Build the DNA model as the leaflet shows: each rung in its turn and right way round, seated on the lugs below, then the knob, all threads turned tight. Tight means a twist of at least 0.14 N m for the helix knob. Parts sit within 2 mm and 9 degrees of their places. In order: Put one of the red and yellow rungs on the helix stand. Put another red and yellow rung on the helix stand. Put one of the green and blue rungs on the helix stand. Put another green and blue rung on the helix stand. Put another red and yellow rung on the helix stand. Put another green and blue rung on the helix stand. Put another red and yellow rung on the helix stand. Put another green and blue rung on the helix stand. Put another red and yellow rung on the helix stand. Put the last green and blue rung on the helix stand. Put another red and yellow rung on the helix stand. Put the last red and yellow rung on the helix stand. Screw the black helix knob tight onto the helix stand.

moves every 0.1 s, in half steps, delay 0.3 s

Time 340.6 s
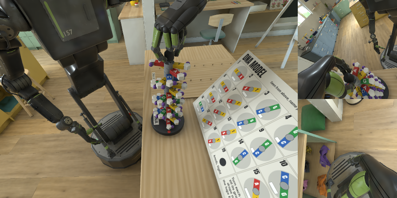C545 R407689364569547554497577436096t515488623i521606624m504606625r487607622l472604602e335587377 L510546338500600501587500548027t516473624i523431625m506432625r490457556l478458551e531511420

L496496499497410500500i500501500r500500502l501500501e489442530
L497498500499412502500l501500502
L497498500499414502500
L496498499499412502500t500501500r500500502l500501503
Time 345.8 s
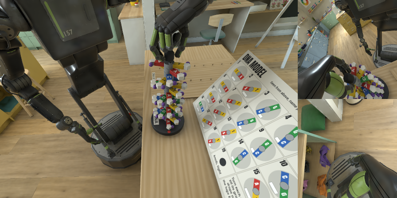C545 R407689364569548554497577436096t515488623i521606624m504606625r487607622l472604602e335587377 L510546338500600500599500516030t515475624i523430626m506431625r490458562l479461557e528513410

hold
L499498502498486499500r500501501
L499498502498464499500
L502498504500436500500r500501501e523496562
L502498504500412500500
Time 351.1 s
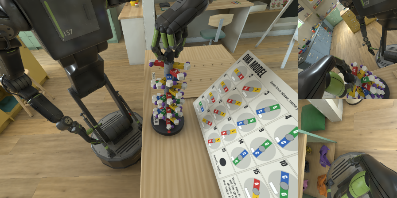C545 R407689364569548554497577436096t515488623i521606624m504606625r487607622l472604602e335586377 L510546338499600500598501521022t516471624i524433625m506434625r490457556l478458551e529513413

L502498504500398500500r500501501l500501501
L499496504497396500500t499501500r500501502l500501503e510460580
L496496502497400500500i500501500r500502506l501503504
L494496500497406500500t499501500r500501504l501501505e493444542
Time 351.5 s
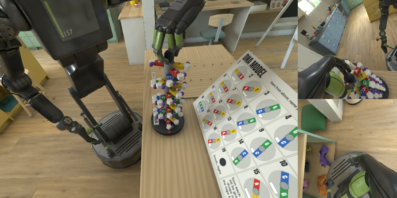C545 R407689364569548554497577436096t515488623i521606624m504606625r487607622l472604602e335586377 L510546338501600501570499571028t516474624i524430625m506431626r490457556l478459551e533510426

L496496499499412502500r500503504
L496496499499414502500t500501500r500502503l500500502
L496498499500414500500r500501503l500500502e480448483
L497498500500410500500e472438465
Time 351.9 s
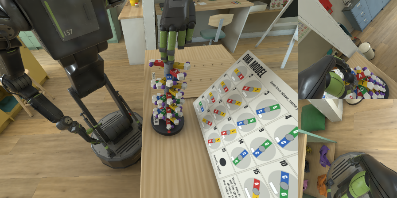C545 R407689364569548554497577436096t515488623i521606624m504606625r487607622l472604602e335587377 L510546339501600500515499599029t515475624i524431625m506431626r490459561l478461556e533502435

L497498500500402500500l501500502
L497498497499396502500r500499501e460448428
L497498497499392502500r500499501
L498498499500392500500r500499501
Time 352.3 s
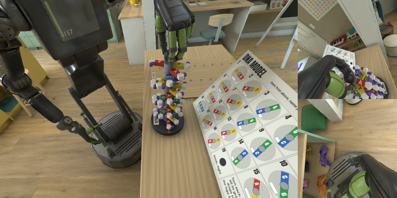C545 R407689364569548554497577436096t515488623i521606624m504606625r487607622l472604602e335586377 L510546339500600501444499583029t515475624i524431625m506431626r490461565l478461558e527488429

L498500499502392501500e447480406
L498500499502390501500
L497500500502390501500
L497502500502392501500e455516424
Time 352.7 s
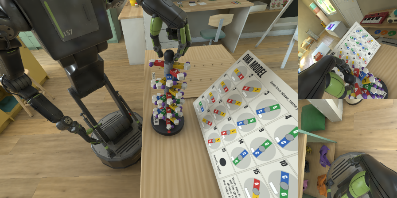C545 R407689364569548554497577436096t515488623i521606624m504606625r487607622l472604602e335587377 L510546338500600499404500528029t515475624i524431625m506431626r490460566l479461559e520482416

L499500502502392501500e451512431
L499500502500402503500t500496500i500505500m500505499e455508445
L499498502500424503500
L500498503500450500500t500496500i500501500m500501499e481510476
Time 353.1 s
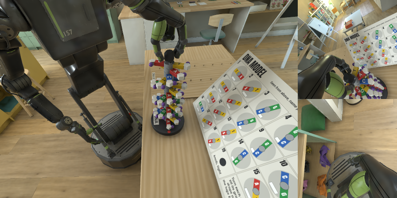C545 R407689364569547554497577436096t515488623i521606624m504606625r487607622l472604602e335587377 L510546338500600500419500441029t515475624i524431625m506431626r490460566l479461559e507483395

L499498504500478500500i499501500m500503499
L497498503t501492498i499505499m500506498r500500498l500500498
Lt501484495i498509498m500510497r500500497
Lt501483494i499509497m500510496r500500497l501500497
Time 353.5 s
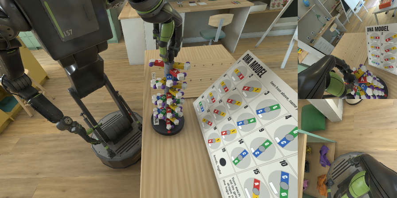C545 R407689364569548554497577436096t515488623i521606624m504606625r487607622l472604602e335587377 L510546338500600500448500414023t515471624i524433625m506432625r490460566l479461559e502484390

L499498502499508502500i499510497m500511496r500500497
L499496502500528500500t501485495r500500497l501500498
L497496503500552500500r500500497l500500498
L499496502500578500500m499510497r500500497l500500498e514468539
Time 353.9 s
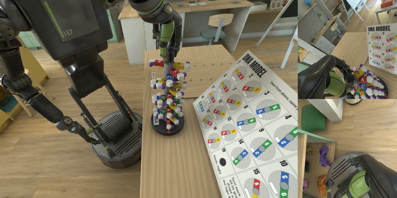C545 R407689364569547554497577436096t515488623i521606624m504606625r487607622l472604602e335587377 L510546338500600500448500415019t516469623i524435625m506434625r490460563l479461557e502484389

L499496502500594500500t500486496i498509498l500500498
L499496502498598499500t500487496i498508498m500509497r500499498l500499498
L499496502497598500500l500499498
L499496502500598500500t499489497i499507498m500508497r499499498e542488574
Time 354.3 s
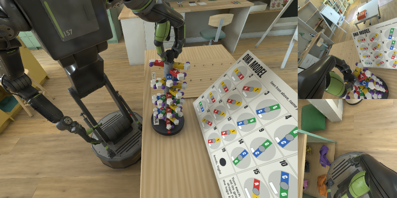C545 R407689364569547554497577436096t515488623i521606624m504606625r487607622l472604602e335587377 L510546338500600501416500445019t516469623i524435625m506434625r491460559l479461554e504480394

L499496502500598500500t499490497m500507497l500499499
L499496502500598500500m500507498r499499499l500499499e548510582
L499496502500598500500t500491498i499506499
L499496502498598499500i499505499m500506498r500498499e545532582
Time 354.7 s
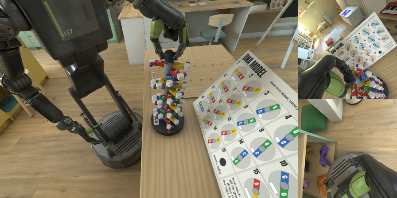C545 R407689364569548554497577436096t515488623i521606624m504606625r487607622l472604602e335586377 L510546338500600501401500515020t516470624i524435625m506435625r490459557l479459552e512477408

L500496503500596500500
L500498503500594500500t500492498i500503499m500505498
L502498501500590500500t499494499m500504499e532546549
L502498501500584500500t499495499i500503499
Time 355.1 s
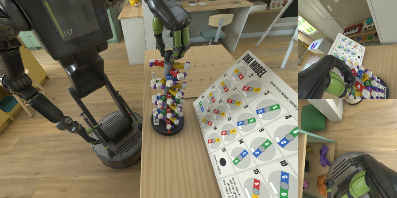C545 R407689364569548554497577436096t515488623i521606624m504606625r487607622l472604602e335587377 L510546338500600501436500577020t515471624i523435626m506435625r490458556l478459551e522481425

L500498500500582500500
L500498500500584500500t499496499i500502500m500503499r500500501l500500501e527584497
L502498501500588500500r500501502e525604477
L502500501500592500500t498496499i500501500m500502499r500501502l501501502
